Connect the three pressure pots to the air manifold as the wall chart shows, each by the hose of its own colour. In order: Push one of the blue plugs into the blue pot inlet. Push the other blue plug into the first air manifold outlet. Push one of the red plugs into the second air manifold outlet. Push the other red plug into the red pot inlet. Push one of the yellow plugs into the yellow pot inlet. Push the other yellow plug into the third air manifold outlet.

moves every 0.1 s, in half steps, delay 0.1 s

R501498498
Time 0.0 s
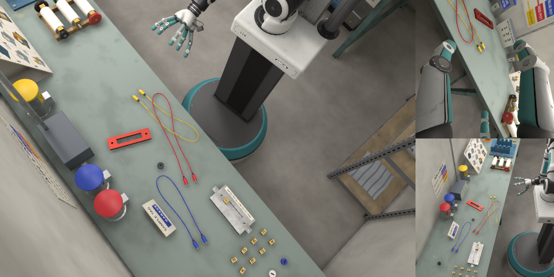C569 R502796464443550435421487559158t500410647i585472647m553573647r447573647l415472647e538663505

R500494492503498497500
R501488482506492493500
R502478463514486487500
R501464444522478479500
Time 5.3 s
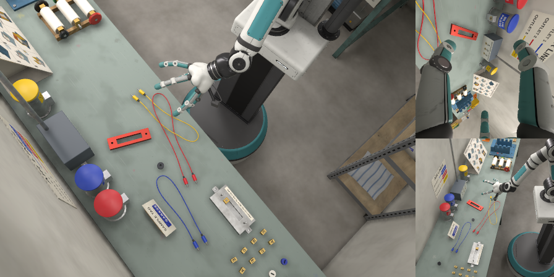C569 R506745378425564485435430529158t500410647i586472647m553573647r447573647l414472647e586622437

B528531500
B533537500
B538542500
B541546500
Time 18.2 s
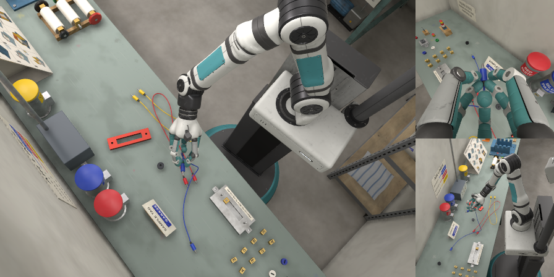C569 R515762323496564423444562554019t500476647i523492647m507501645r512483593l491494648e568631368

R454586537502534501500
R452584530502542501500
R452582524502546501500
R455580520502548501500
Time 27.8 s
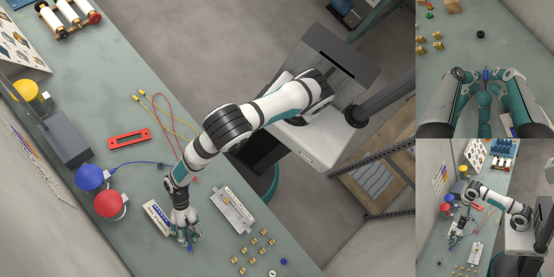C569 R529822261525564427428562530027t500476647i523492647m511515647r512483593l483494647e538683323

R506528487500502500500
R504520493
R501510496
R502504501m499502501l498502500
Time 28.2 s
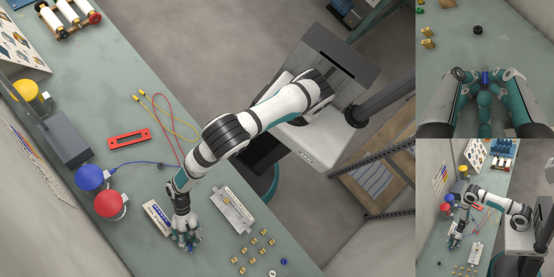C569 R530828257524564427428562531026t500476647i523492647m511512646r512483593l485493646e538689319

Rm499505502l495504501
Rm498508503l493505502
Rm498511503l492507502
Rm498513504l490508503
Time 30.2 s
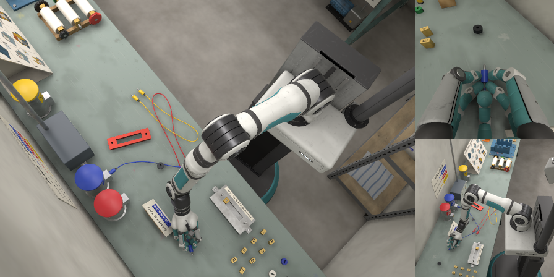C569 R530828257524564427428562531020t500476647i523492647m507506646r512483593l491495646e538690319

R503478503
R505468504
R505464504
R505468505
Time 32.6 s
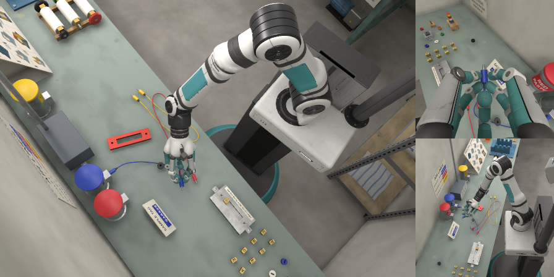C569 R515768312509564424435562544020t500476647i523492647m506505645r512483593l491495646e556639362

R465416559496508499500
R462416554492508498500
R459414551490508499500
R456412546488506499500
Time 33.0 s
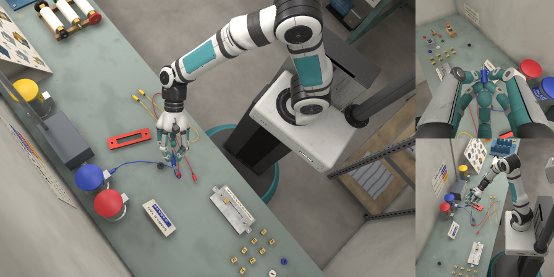C569 R507750324505561421438564546020t500476647i523492647m506505645r512483593l491495646e566632369

R454412537488506499500
R450412531487508501500
R445414534489512501500
R441422539489516501500
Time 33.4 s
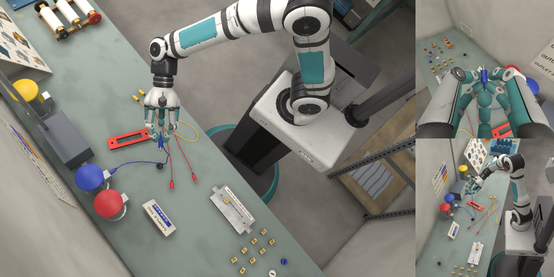C569 R495730333500554416441568544020t500476647i523492647m506505645r512483593l491495646e571630373

R440448551494526500500
R441480560498538499500
R451522561502544501500
R467562559506544500500
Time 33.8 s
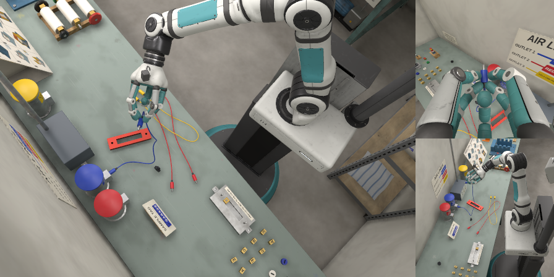C569 R481722345480551416452570553020t500476647i523492647m506505645r512483593l491495646e573629376

R475584553509540496500
R477592545512532495500
R476598539514522496500
R476600533512510495500
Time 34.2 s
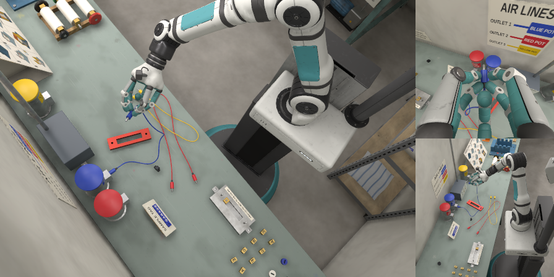C569 R474740356461557428471567568020t500476647i523492647m506505645r512483593l491495646e569632380

R473600528512498495500
R473600523510492494500
R472600519507494498500
R470600517
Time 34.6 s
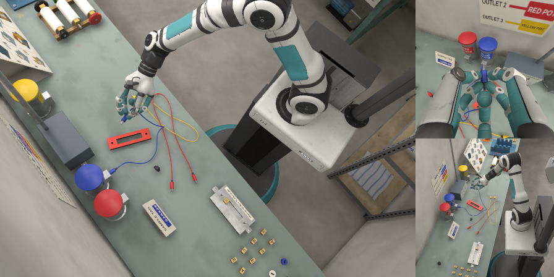C569 R468763362465564431472563573020t500476647i523492647m506505645r512483593l491495646e554643385

R467598515500506500500
R463596514500514500500
R459594511502524501500
R457594511501530502500
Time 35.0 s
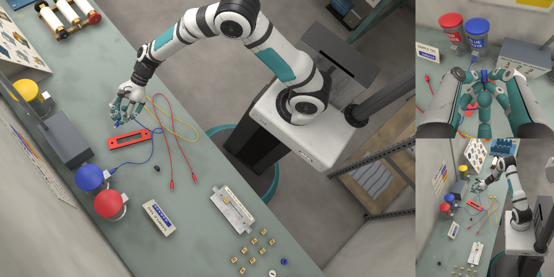C569 R459785366460564434477563575020t500476647i523492647m506505645r512483593l491495646e541659389

R456592510501532502500
R454592510500534500500
R451586505500532500500
R449578496502528501500
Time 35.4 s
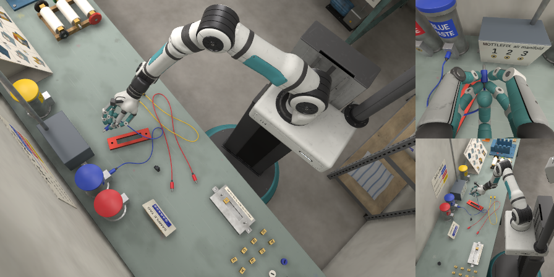C569 R448807368446564445495563578020t500476647i523492647m506505645r512483593l491495646e531675389

R453558482501518502500
R460536474501510502500
R468518474
R476510481
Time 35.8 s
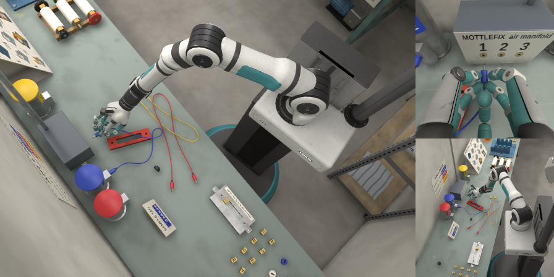C569 R438819364440564452504562578020t500476647i523492647m506505645r512483593l491495646e526689385

R488504490
R499498498
hold
hold
hold
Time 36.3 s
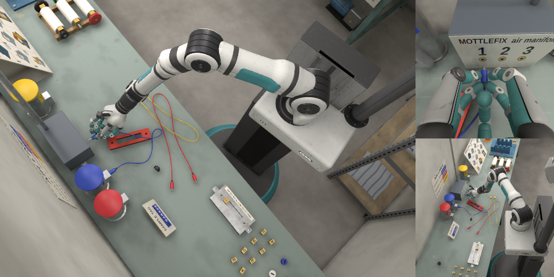C569 R436820362440564452504562578020t500476647i523492647m506505645r512483593l491495646e525692383

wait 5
R502496499
hold
hold
R504498501
hold
R501496496
R498494493500498500500
R496494493
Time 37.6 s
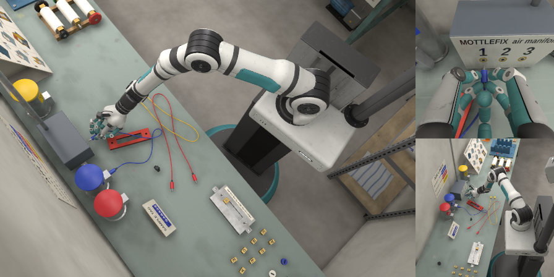C569 R435820362440564452504562578020t500476647i523492647m506505645r512483593l491495646e525692382

R496494493
R496496491
R494496492
R493496494
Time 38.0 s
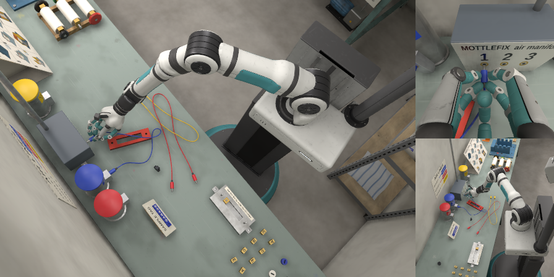C569 R434819360440564452503562578020t500476647i523492647m506505645r512483593l491495646e525692381

R493494494
R494492492
R490492491
R487492488
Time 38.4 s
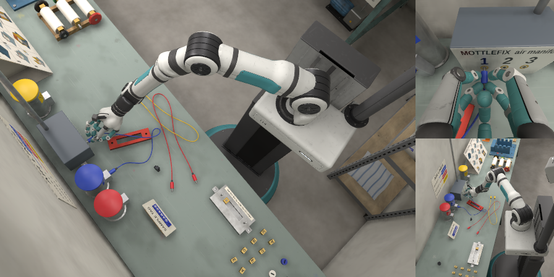C569 R432818359440564452504562579020t500476647i523492647m505506645r512483593l490497646e524692380

R487494486
R486492484
R482490482
R479490479m498490495l510499495
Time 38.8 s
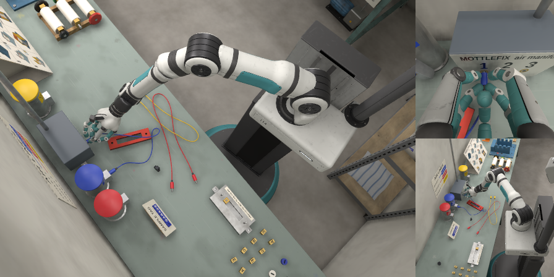C569 R431818357441565452504562579021t500476647i523492647m503509646r512483593l488500646e524692379

R477490477
R477490477m498490495l510499496
R474490474
R476490476
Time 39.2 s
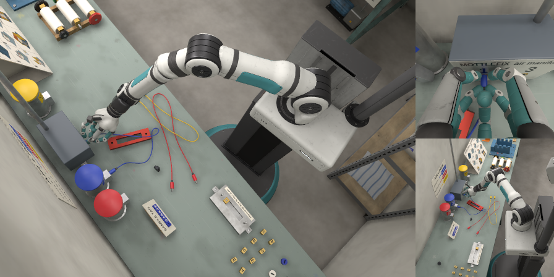C569 R429817356441565453505561579023t500476647i523492647m501512646r512483593l485503646e524692378

R477490477
hold
R479492479t500499500
R489498487t500498500i501500501
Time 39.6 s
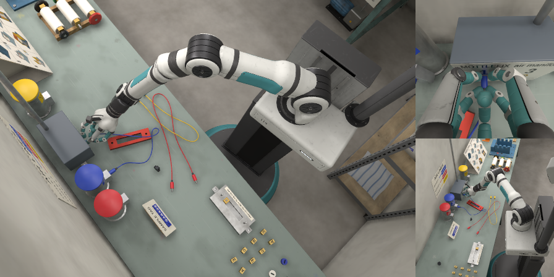C569 R429816356441566453505561579023t500477646i523493646m500515646r512483593l484505647e524692378

R499506496
R509512505
R516514509
R513508506
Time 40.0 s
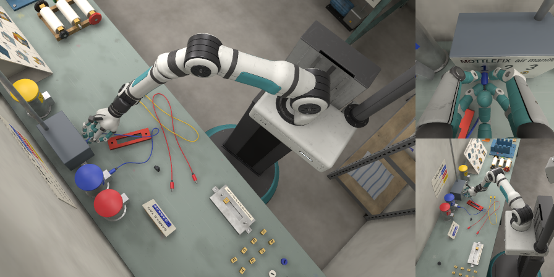C569 R430818357441565452504562579021t500475646i524492647m505507646r512483593l490498646e524692379

Ri499500499m493494495l507504496
Rt500500501m491495495l507506496
Rm491493495l508506496
R506500502m491493494l509506495
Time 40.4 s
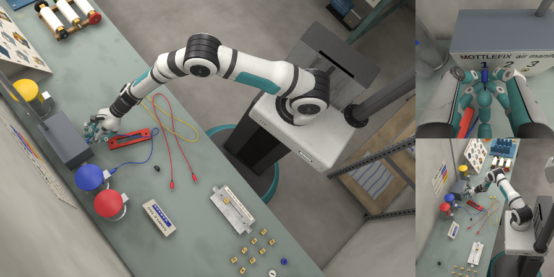C569 R431819357440564452503562578021t500475646i523492647m508505645r512483593l492495646e524693379

Rm491492494
Rm502503499l496499500
Rm504508501l491498501
Rm503509501l490499501
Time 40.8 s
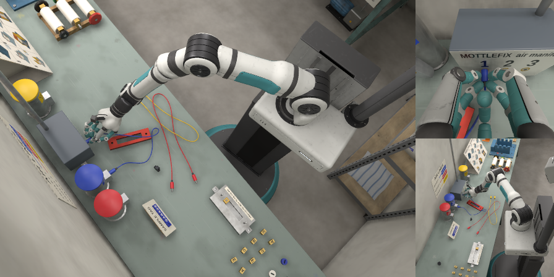C569 R431819358440564452503562578021t500475647i523492646m509504645r512483593l492494646e524693380

Rm503509500l491499500
Rm503507500
Rm501504500l498500500
Rm499502501l500501500
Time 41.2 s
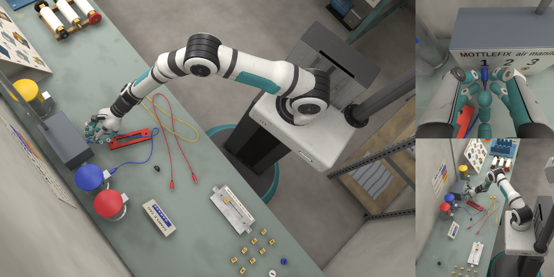C569 R432819358440564452503562578027t500475647i523492646m512514645r512483593l482493646e524693380

hold
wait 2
R507484504
R517470507501500498500
R536458504507498491500
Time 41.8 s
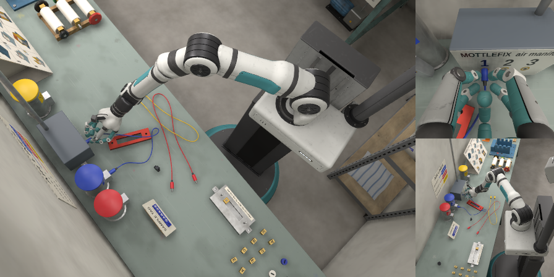C569 R432818358440564452503562578027t500475647i523492646m511515646r512483593l483494646e524692380

R557452496513494483500
R572462479522492473500
R578478466528490466500
R570486466527490470500
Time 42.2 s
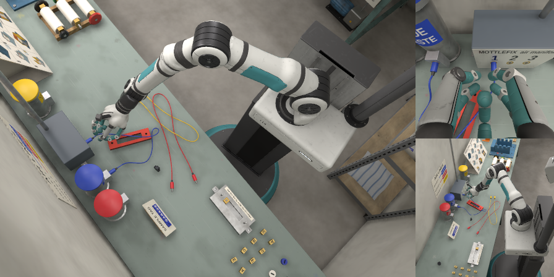C569 R443810357450575457508553584027t500475647i523492646m511515646r512483593l483494646e529676377

R560488473524492476500
R552490477519494478500
R545492480518494480500
R543492481518494482500
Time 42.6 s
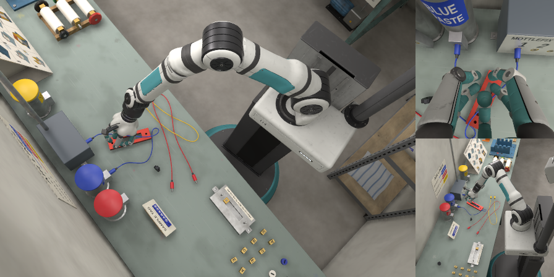C569 R457808351469590469511536593027t500475647i523492646m511515646r512483593l483494646e533666369

R543492481517496484500
R545492480518496482500
R548492478518494480500
R555492476522492479500
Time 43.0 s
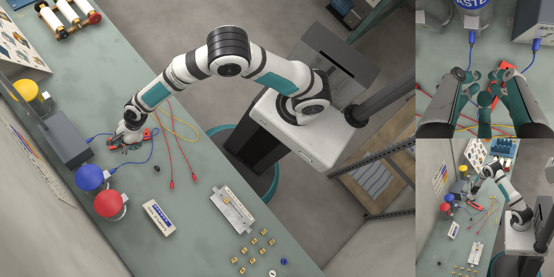C569 R466807347482596481511522597027t500475647i523492646m511515646r512483593l483494646e535662362

R565492471526492476500
R577494462533494472500
R586502454538494467500
R579516448536498469500
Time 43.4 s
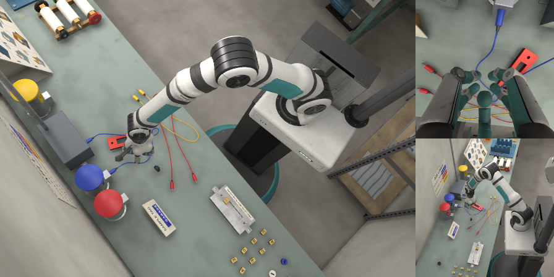C569 R481806341500600500508500600027t500475647i523492646m511515646r512483593l483494646e538659352

R565528446530502475500
R545528459521504483500
R526520474512504489500
R513508489
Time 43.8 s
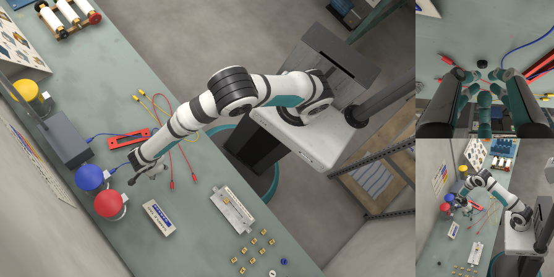C569 R495811330519596523506476597027t500475647i523492646m511515646r512483593l483494646e538667338

R504502499501500498500
hold
hold
hold
